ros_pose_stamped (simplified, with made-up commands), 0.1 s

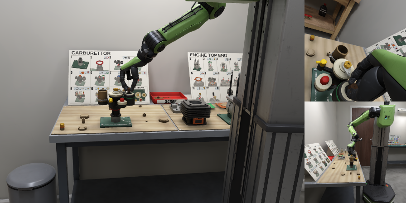R 290 -404 152, 0 -2 -100, 89 -46 1, 8, tips 18 34 124, 24 57 125, 6 58 124, -10 40 59. Base. Camera 220 719 414, -2 -96 -27, -100 1 4
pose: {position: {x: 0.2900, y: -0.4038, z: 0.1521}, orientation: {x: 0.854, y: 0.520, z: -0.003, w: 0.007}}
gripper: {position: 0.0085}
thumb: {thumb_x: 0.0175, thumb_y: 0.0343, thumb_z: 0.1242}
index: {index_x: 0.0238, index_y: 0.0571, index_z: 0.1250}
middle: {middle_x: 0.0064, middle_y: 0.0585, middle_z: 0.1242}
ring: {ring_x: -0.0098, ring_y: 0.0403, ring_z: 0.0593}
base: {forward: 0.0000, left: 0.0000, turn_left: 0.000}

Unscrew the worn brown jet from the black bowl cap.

pose: {position: {x: 0.2913, y: -0.4046, z: 0.1510}, orientation: {x: 0.727, y: 0.686, z: -0.018, w: 0.015}}
gripper: {position: 0.0000}
thumb: {thumb_x: 0.0155, thumb_y: 0.0463, thumb_z: 0.1202}
index: {index_x: 0.0228, index_y: 0.0521, index_z: 0.1230}
middle: {middle_x: 0.0062, middle_y: 0.0537, middle_z: 0.1222}
ring: {ring_x: -0.0098, ring_y: 0.0413, ring_z: 0.0573}
